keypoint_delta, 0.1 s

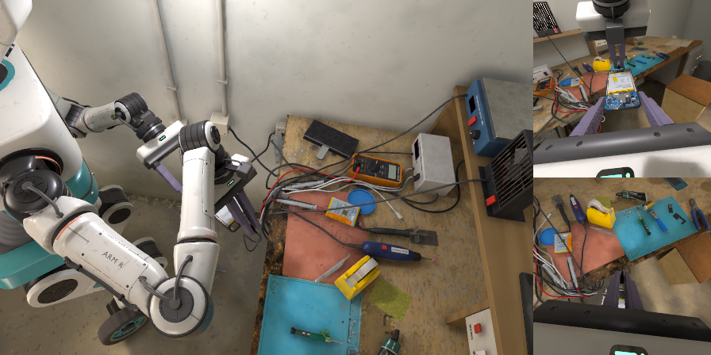R 12 785 349, 40 87 -29, -65 5 -75, 10. L -110 800 455, 68 41 -60, -66 -1 -75, 76. Camera 1677, 5 85 52, 100 -6 0

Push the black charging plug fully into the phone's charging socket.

R497500503493501493507500508 L500500500506499508493499493
